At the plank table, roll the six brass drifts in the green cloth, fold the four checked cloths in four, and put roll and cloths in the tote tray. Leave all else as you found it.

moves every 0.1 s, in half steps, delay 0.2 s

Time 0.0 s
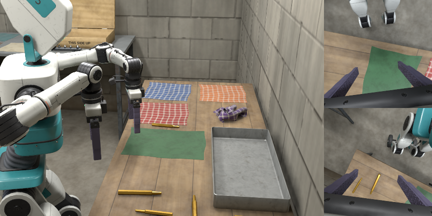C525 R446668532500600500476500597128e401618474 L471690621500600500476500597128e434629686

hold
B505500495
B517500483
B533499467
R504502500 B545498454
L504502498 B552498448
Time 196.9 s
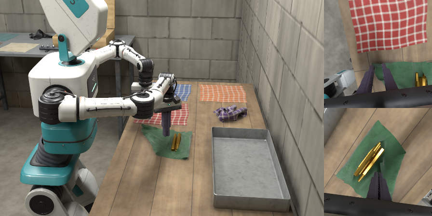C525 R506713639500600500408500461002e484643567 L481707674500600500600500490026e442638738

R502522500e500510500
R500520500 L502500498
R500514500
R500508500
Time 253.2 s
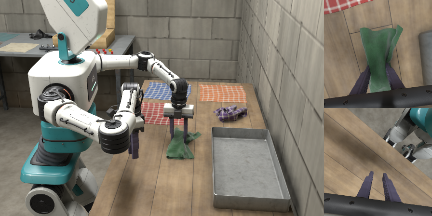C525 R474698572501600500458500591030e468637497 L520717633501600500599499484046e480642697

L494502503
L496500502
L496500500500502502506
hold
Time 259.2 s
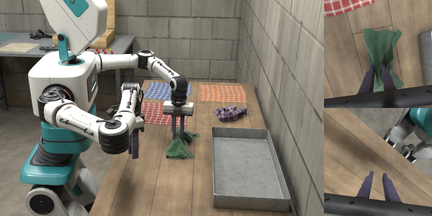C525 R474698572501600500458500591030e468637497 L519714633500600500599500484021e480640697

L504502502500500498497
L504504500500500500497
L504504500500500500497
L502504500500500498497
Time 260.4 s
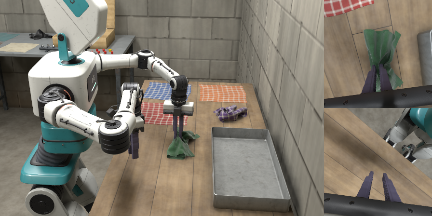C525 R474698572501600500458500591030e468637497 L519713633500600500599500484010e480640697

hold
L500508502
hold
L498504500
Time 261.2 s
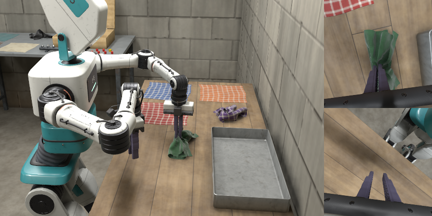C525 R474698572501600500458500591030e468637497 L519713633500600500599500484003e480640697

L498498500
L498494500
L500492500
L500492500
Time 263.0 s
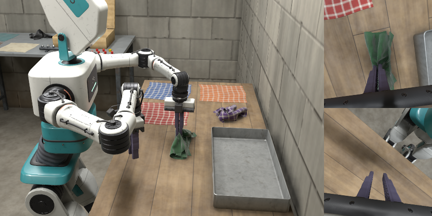C525 R474698572501600500458500591030e468637497 L520709633500600500599500484003e481638697

hold
L496498498
L492498501
L490496501
L490496501e499490506
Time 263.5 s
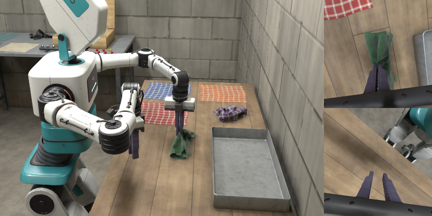C525 R474698572500600500458500591030e468637497 L520708633500600500599500484003e481638697

L488496501
L488496501
hold
hold
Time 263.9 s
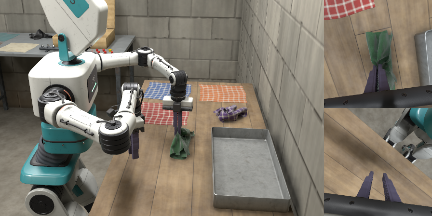C525 R474698572500600500458500591030e468637497 L519708633500600500599500484003e480637698

hold
hold
hold
hold
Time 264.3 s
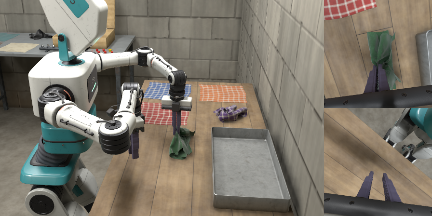C525 R474698572501600500458500591030e468637497 L517708633500600500599500484003e480637699

hold
hold
hold
hold
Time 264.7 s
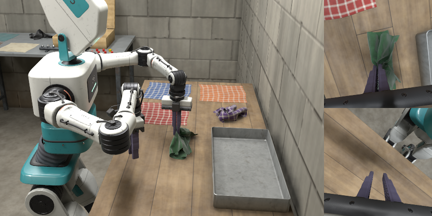C525 R474698572501600500458500591030e468637497 L517708633500600500599500484003e480637698

hold
L500500500
L500504500
L500510500
L502512500
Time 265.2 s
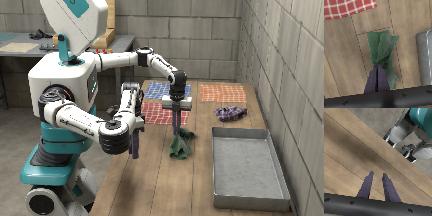C525 R474698572501600500458500591030e468637497 L517708633500600500599500484003e480637698

L502512500
L502514500
L502512500
L502508500
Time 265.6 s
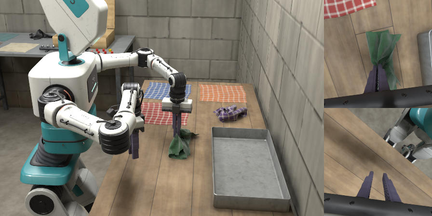C525 R474698572501600500458500591030e468637497 L518711633500600500599500484003e480638698

hold
hold
hold
hold
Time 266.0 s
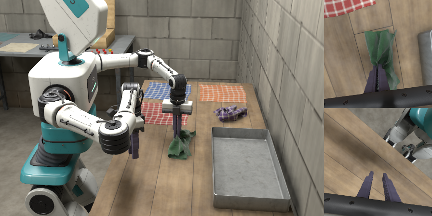C525 R474698572501600500458500591030e468637497 L518712633500600500599500484003e480639698

L500500500500500500540
L500500500500500500540
L500500500500500500540
L500500500500500500540
L500500500500500500525
hold
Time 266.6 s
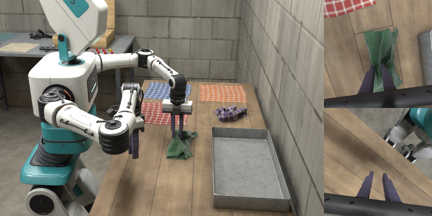C525 R474698572501600500458500591030e468637497 L518712633500600500599500484020e480639698

hold
hold
hold
L504498500
L508496499
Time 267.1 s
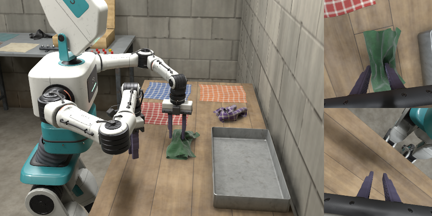C525 R474698572501600500458500591030e468637497 L518712633500600500599500484045e480639698

L510492499
L512486499
L512480499
L510478499
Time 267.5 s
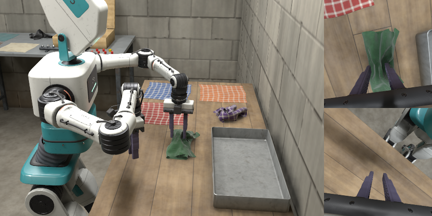C525 R474698572501600500458500591030e468637497 L520711633500600500599500484045e480639697

hold
L502496500
hold
hold
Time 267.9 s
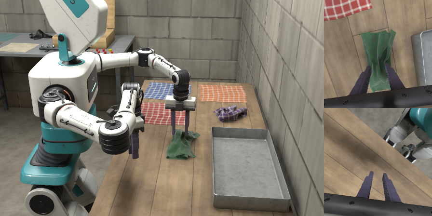C525 R474698572501600500458500591030e468637497 L521707633500600500599500484045e481637696

L503490508
L508478517
L515472526
L518472536
L524478550500496500500
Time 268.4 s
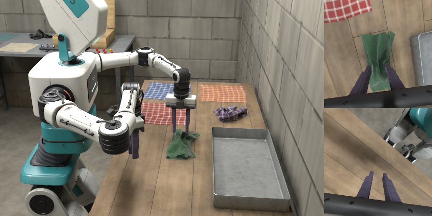C525 R474698572501600500458500591030e468637497 L522705635500600500599500484045e480636697

L527486557500494500500
L527494559500494500500e489494523
L524498554500496500500e490492519
L522500548500496500500
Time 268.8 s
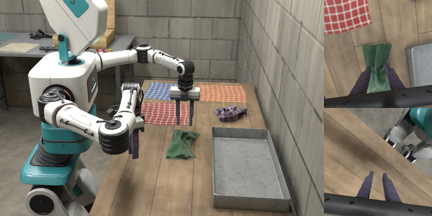C525 R474698572501600500458500591030e468637497 L526700643500600500599500486045e478634702

L517500540500496500500
L514500533502496500500
L511500525
L508500513
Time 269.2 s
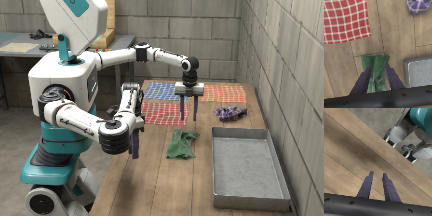C525 R474698572500600500458500591030e468637497 L532700656500600499599500490045e476634706

hold
L500500500
hold
L500500500500500500485
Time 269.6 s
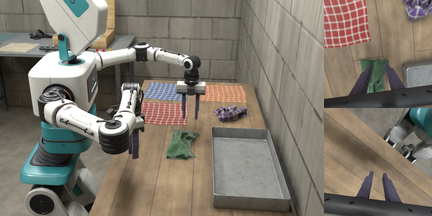C525 R474698572501600500458500591030e468637497 L534700659500600500600500490045e476634706

L497502492
L496504482
L495504472
L492504467500502500500
L489506457
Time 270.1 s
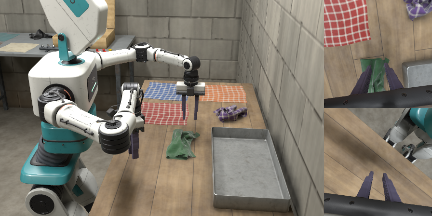C525 R474698572501600500458500591030e468637497 L533700657500600500600500490031e476634706

L486508449500504500500
L485510443
L487514443500502500500e513502470
L490522447e513506470
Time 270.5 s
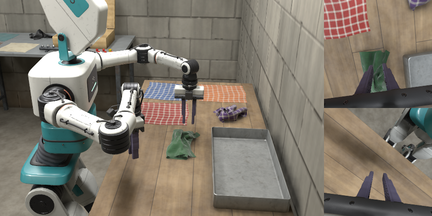C525 R474698572501600500458500591030e468637497 L531701648500600501599500488030e479635701

L495528454e511512473
L497532470e508512481
L498534484
L499530492
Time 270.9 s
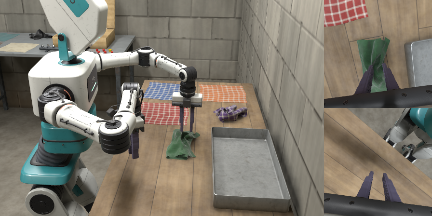C525 R474698572501600500458500591030e468637497 L529706636500600501599500488030e481636694

L500528498
L500524500
L500518500
L500510500
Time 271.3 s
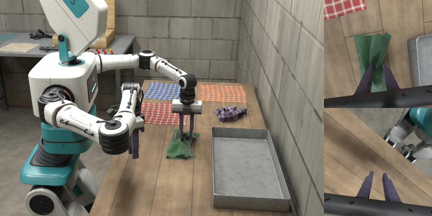C525 R474698572501600500458500591030e468638497 L528713634500600501599500488030e482640693

hold
hold
hold
hold
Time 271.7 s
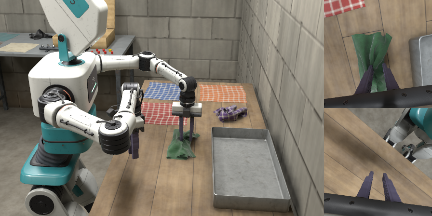C525 R474698572501600500458500591030e468638497 L528715634500600501599500488030e482641692

L498502500498500500497
L496502500
L494500501
L494500501
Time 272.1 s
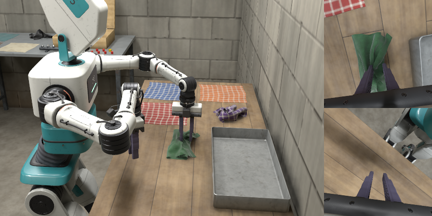C525 R474698572501600500458500591030e468638497 L528715634500600500599500488030e482641693

L496500500500500500497
L496502500
L496502500500500500497
L498500500
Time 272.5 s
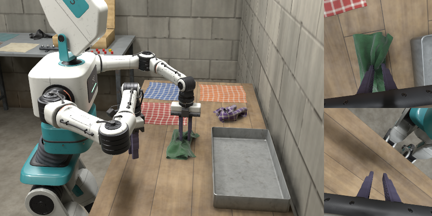C525 R474698572501600500458500591030e468638497 L527715634500600500599500488024e482641694

L500500500500500500497
hold
L500500500500500500497
hold
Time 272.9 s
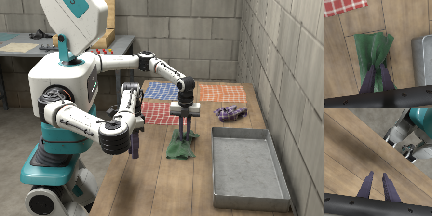C525 R474698572501600500458500591030e468638497 L526715634500600500599500488018e481641694

L500500500500500500497
hold
L502500500500500500497
hold
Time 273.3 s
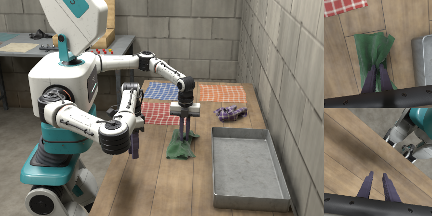C525 R474698572501600500458500591030e468638497 L526715634500600500599500488012e481641694

L500502500500500500497
hold
L500502500500500500497
hold
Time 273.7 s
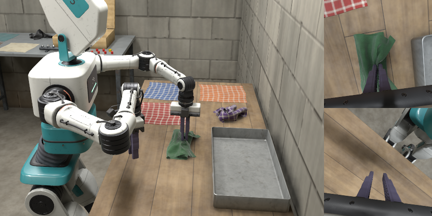C525 R474698572501600500458500591030e468638497 L527715634500600500599500488006e482641694

hold
hold
L504494500
L508488497
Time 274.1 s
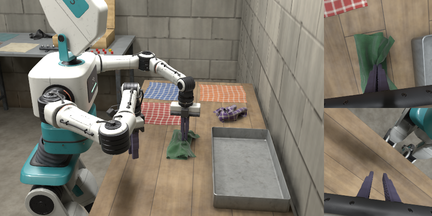C525 R474698572501600500458500591030e468638497 L527715634499600500599500488002e482641694

L510486497
L512486499
L516486498
L520488498
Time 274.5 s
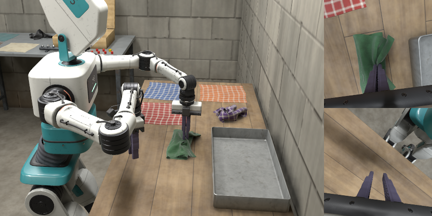C525 R474698572501600500458500591030e468638497 L528713634499600500599501488002e482640693

L522492497
L524496497
L526500497
L524502495
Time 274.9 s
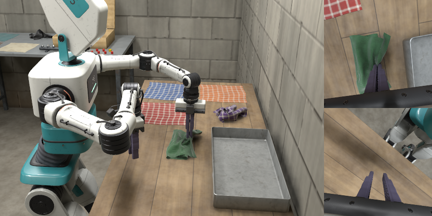C525 R474698572501600500458500591030e468638497 L533711633499600500599501488002e483639690

L522504497502500498500
L522504497
L520508498
L516510496
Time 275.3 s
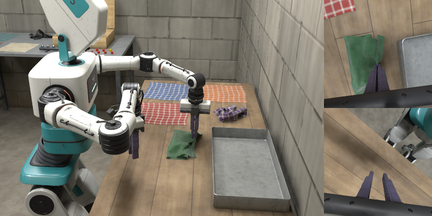C525 R474698572501600500458500591030e468638497 L538711633500600500599500488002e484640685

L514512498
L512514499
L512514499
L510512499
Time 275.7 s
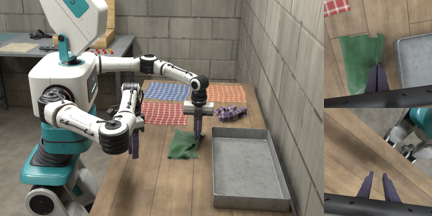C525 R474698572501600500458500591030e468638497 L541713632500600501599500488002e485641682

hold
hold
hold
hold
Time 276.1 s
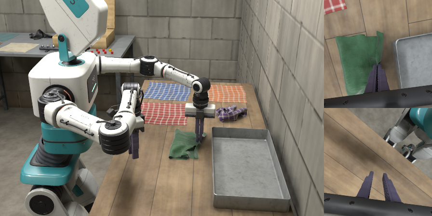C525 R474698572501600500458500591030e468638497 L543715632500600501599500488002e485642680

hold
hold
L500506502
L500510504
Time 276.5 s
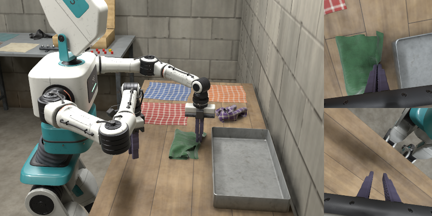C525 R474698572501600500458500591030e468638497 L543715632500600501599500488002e485642680

L501512506
L503512506e500500500
L501512506e500496502
L500510504e500502502
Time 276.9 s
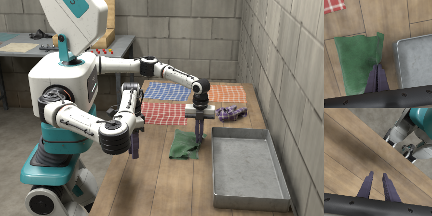C525 R474698572501600500458500591030e468638497 L543717633500600501599500488002e485643680

hold
hold
hold
hold
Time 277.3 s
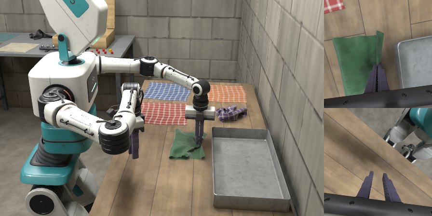C525 R474698572500600500458500591030e468637497 L543719634500600500599500487002e485643680

hold
L500502500500500500526
hold
hold
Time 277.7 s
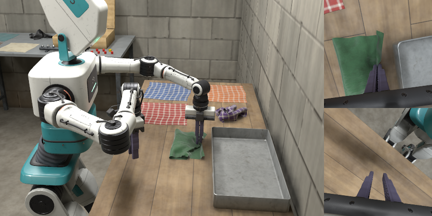C525 R474698572501600500458500591030e468637497 L543719634500600501599500488002e485643680

hold
hold
hold
hold
